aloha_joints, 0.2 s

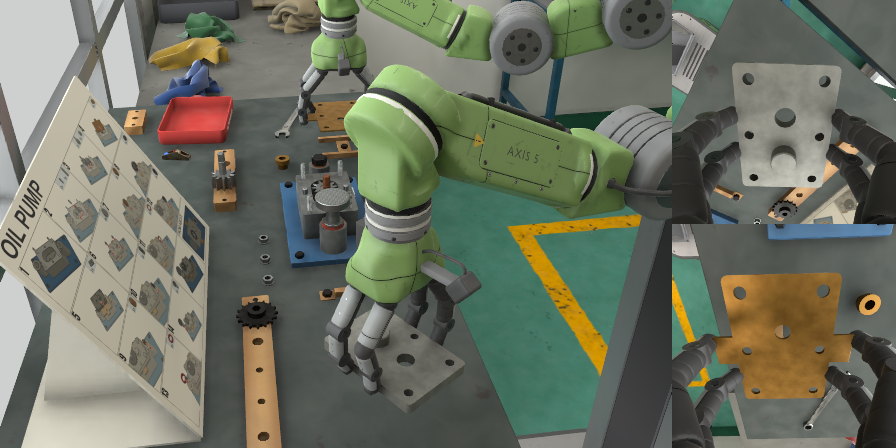R joints 17 -28 89 55 113 149 99, 441 -334 91, 0 -10 -100, 100 1 0, 114, tips 18 -66 147, 18 64 146, -18 47 147, -18 -48 147. L joints 16 -21 89 48 67 -156 -94, 467 307 108, 0 0 -100, 82 57 0, 78, tips 19 47 147, 18 -46 147, -18 -46 147, -18 47 147. Torso joints 820. Base. Camera 584 834 606, -10 -84 -54, -99 12 -2
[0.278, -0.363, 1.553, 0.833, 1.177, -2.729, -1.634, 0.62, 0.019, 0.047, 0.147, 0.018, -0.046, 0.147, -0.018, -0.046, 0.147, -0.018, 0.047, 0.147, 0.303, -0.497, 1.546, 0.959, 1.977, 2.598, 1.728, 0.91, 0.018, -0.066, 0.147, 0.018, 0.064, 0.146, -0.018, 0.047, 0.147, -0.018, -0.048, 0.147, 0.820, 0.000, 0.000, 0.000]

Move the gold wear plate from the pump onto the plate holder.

[0.279, -0.364, 1.556, 0.832, 1.179, -2.731, -1.632, 0.50, 0.019, 0.023, 0.144, 0.018, -0.008, 0.140, -0.018, -0.005, 0.138, -0.018, 0.003, 0.137, 0.367, -0.487, 1.460, 1.010, 2.034, 2.525, 1.725, 0.79, 0.018, -0.044, 0.149, 0.018, 0.032, 0.148, -0.018, 0.021, 0.144, -0.018, -0.024, 0.144, 0.820, 0.000, 0.000, 0.000]
